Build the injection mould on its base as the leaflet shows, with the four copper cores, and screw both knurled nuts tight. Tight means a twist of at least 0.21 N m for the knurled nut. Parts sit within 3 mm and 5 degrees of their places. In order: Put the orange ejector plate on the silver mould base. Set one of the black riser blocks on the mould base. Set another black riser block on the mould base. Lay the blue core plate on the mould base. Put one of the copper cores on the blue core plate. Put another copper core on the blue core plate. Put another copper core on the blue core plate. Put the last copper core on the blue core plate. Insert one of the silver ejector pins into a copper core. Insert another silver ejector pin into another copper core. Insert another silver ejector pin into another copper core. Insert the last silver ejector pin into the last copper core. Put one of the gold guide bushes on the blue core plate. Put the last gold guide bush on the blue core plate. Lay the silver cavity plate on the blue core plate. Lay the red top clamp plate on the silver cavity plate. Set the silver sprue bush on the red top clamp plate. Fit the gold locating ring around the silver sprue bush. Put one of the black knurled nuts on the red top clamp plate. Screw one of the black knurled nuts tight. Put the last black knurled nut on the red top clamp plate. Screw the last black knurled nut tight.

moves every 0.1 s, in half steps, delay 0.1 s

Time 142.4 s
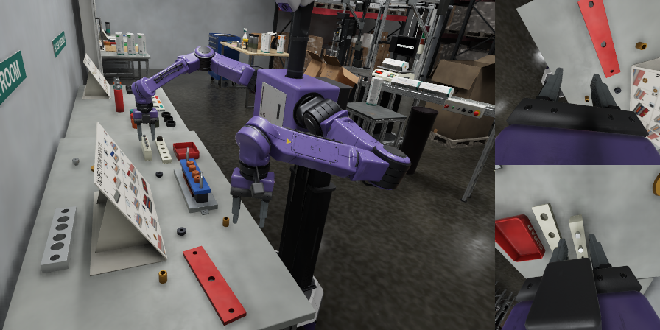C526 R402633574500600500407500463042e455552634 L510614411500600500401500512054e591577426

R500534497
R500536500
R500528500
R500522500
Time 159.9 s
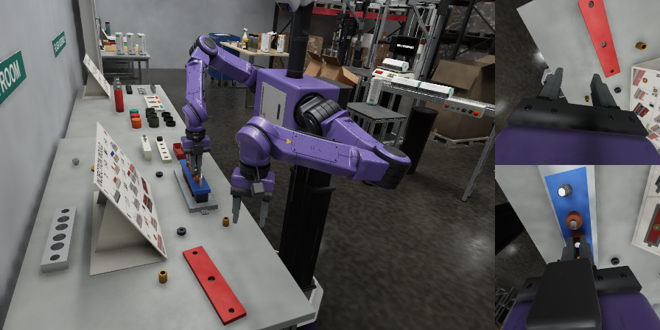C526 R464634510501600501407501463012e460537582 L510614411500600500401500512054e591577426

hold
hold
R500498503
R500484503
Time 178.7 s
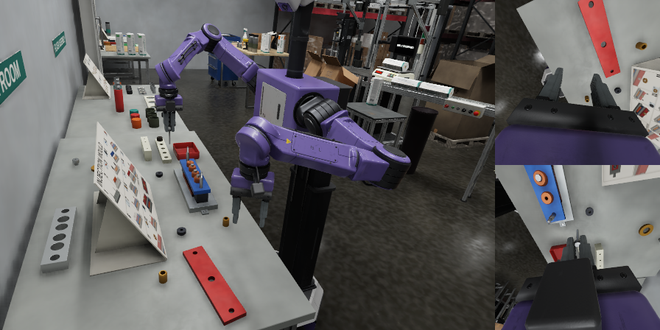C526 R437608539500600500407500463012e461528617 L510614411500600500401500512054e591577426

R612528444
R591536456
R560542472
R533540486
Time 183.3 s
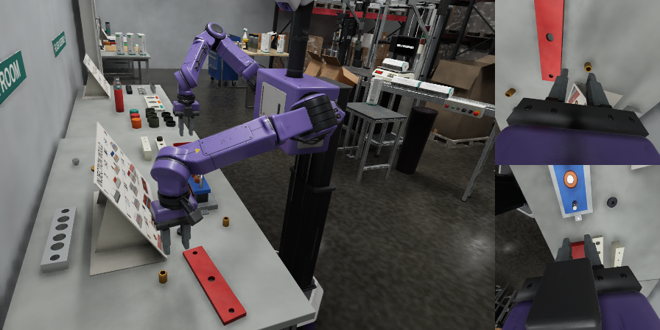C526 R447615556500600498407499463027e465528632 L466631402501600501414501449036e540550428

R454492645e551558624 L473552496
R453494648e556568617 L487536497
R455496646e558582611 L494526499
R455498646e555612605 L497518500
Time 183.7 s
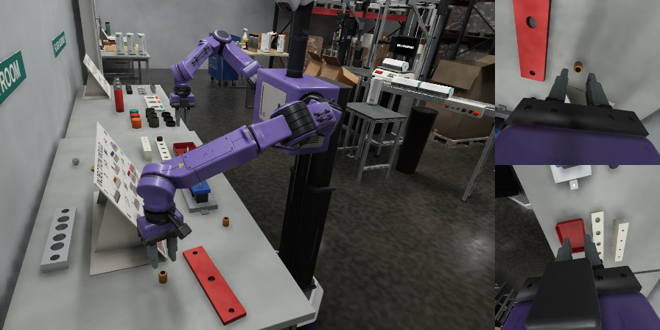C526 R439613580500600498407499463027e475539657 L460641401501600500420501440036e531556431

R454500645504500499500e552640594 L500514500
R454502645e552652579 L500508500
R451504647
R452504649
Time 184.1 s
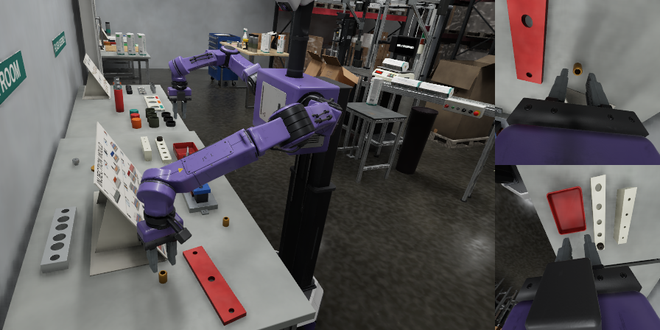C526 R432613601500600498407500462027e484561670 L459643401501600500420501440036e531557431

R452504649e548602530
R453504648
R455506646
R459506635
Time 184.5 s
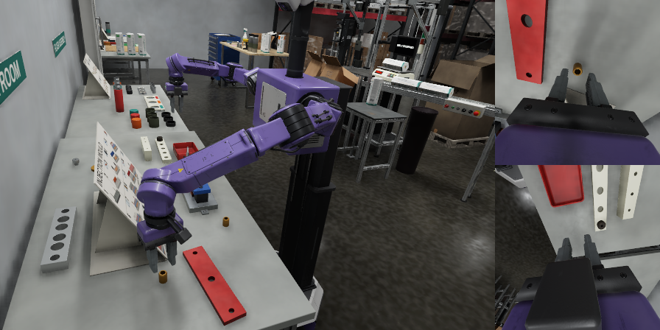C526 R424613623500600499407499462027e490575674 L459643401500600500420500440036e531557431

R464506616
R473504590e511506504
R481504565e504500502
R486502546
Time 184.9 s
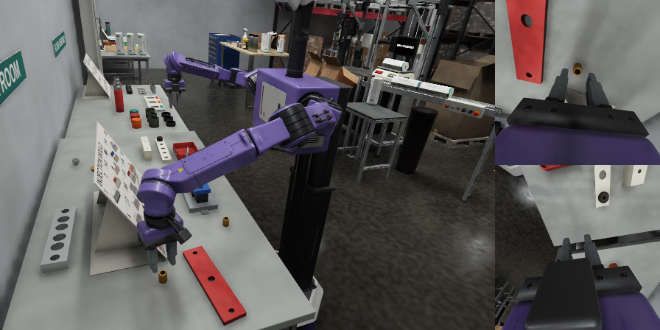C526 R419614639500600499407500463027e493578674 L459643401500600500420500440036e531557431

R490502532
R494500521
hold
hold
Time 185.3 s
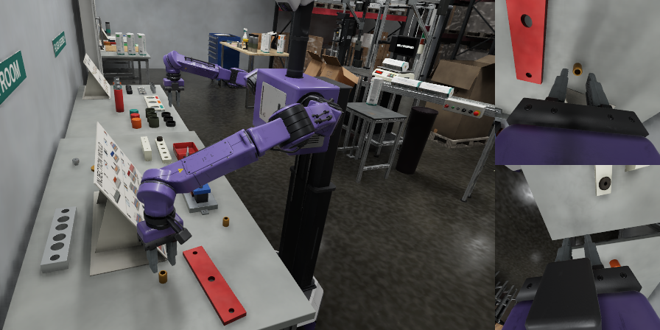C526 R417614645500600500407500463027e493578675 L459643401500600500420500440036e531557431

hold
R500500500
hold
L500502500
L498516501
L497534503500500503500
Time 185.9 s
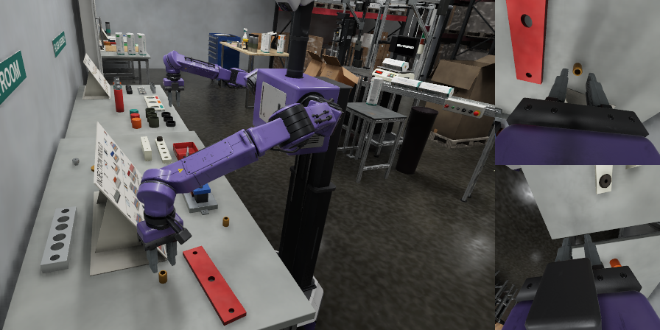C526 R417614645500600500407500463027e493578675 L459643401500600500420500440036e531557431

L497546503
L497550503
L498542501
L501532502
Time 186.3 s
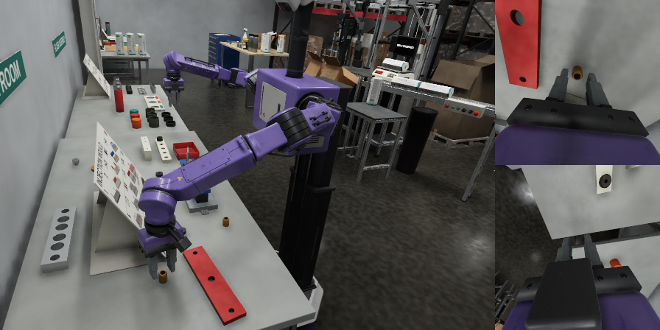C526 R417614645500600500407500463027e493578675 L459650401500600500420500440036e529561431

L500522500
L502516499
hold
L500506500
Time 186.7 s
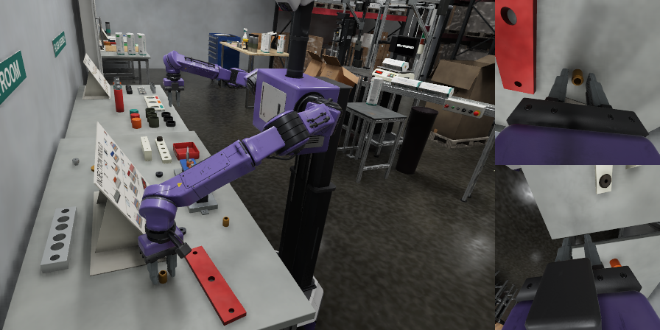C526 R417614645500600500407500463027e493578675 L459653401499600500420499440036e529562432

hold
hold
hold
L500500500500500500464
hold
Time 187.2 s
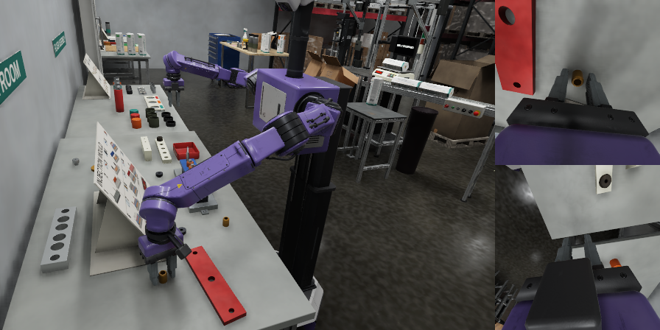C526 R417614645500600500407500463027e493578675 L459654401499600500420499440031e529562432

hold
hold
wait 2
L500480500
L500458500
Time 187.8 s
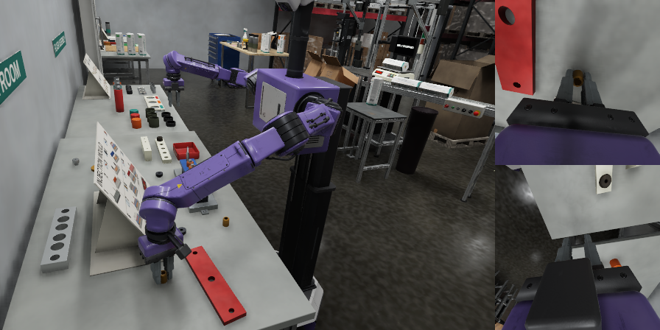C526 R417614645500600500407500463027e493578675 L459653401499600500420499440020e529562432

L500422500e521466491
L501396502
L502388506
L501396514
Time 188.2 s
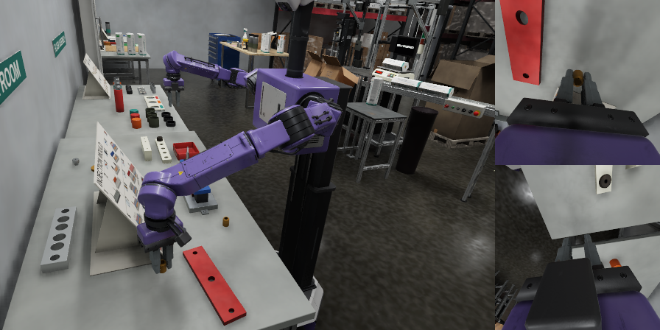C526 R417614645500600500407500463027e493578675 L459640401499600500420499440020e533556430

L499412543
L496424573502502499500
L494434609502504499500
L495442632502506499500
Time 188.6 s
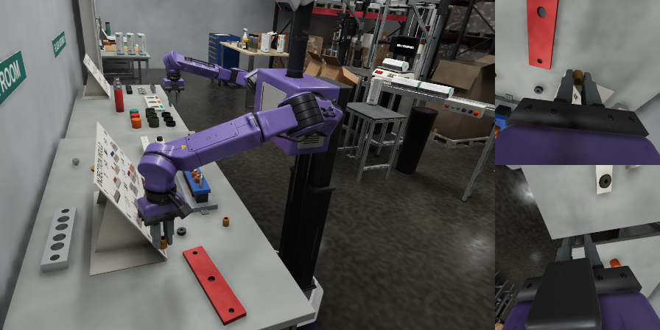C526 R417614645500600500407500463027e493578675 L458629408499600500420499441020e535550431

L495450647502508499500e513448515
L494456656502508499500e504452520
L494462658502508499500e495454525
L492466660502510499500e484456531
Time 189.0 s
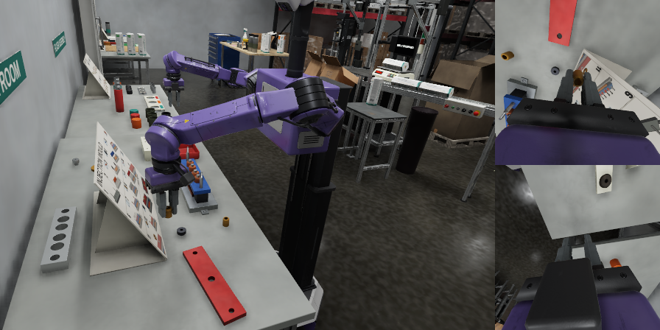C526 R417614645500600500407500463027e493578675 L457620432499600500417499444020e537539434

L492468660502510499500e478456536
L493470661502510499500e472458541
L493472661500510500500e466460546
L493476661500510500500
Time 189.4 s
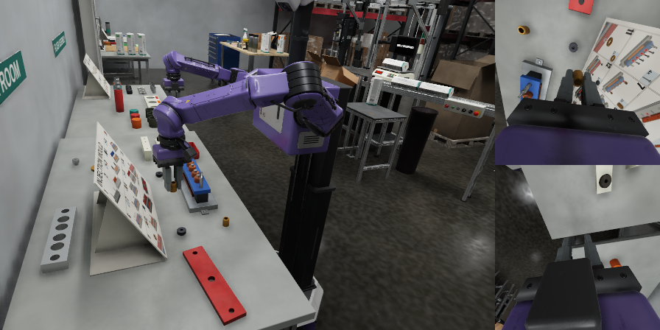C526 R417614645500600500407500463027e493578675 L456616453499600500415499448020e535534438

L493478661500510500500
L493480661502510499500
L493482661502510499500e451474566
L493484661503510500500
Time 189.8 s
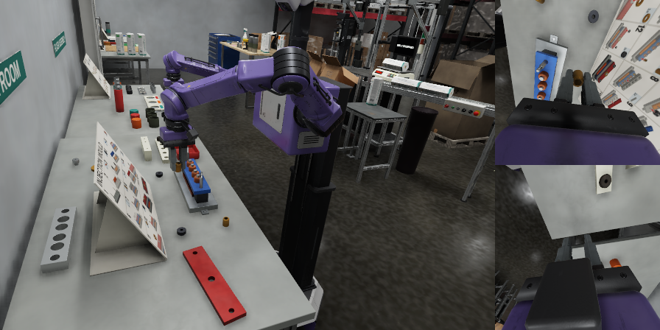C526 R417614645500600500407500463027e493578675 L454612481500600500412500453020e526527449

L492486660501510502500
L493488661501510502500
L493490661500510500500
L493494661502510499500e447498593
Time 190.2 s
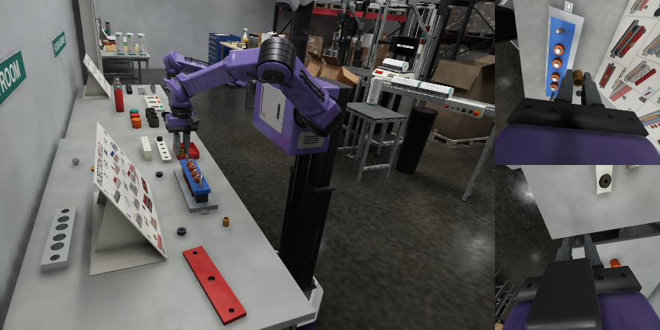C526 R417614645500600500407500463027e493578675 L453610505499600500410499457020e518524462

L493502661502508499500e447506596
L492508657501508502500e450514596
L494518643501506502500
L494528619
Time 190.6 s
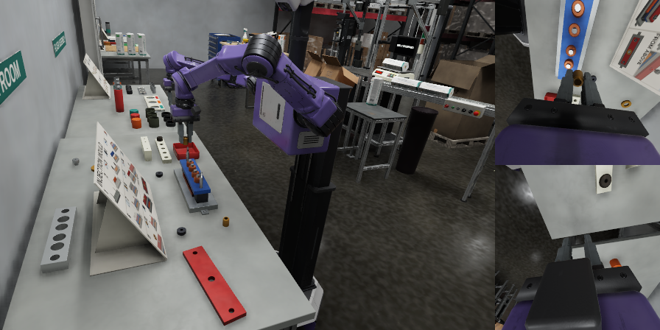C526 R417614645500600500407500463027e493578675 L452611529500600500408500461020e511525477

L496536583
L498540548
L498534520
L499526506
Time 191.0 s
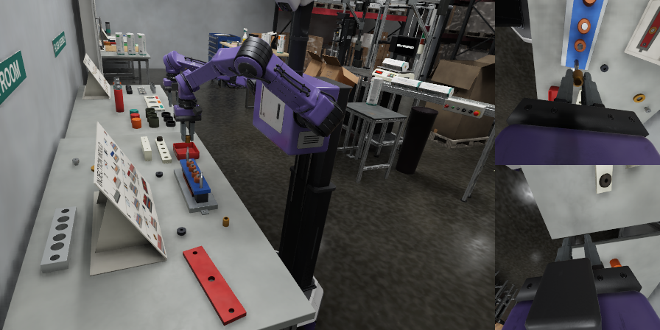C526 R417614646500600500407500463027e493578675 L451616540500600500407500462020e507528485

L500518500
L500514500
hold
hold
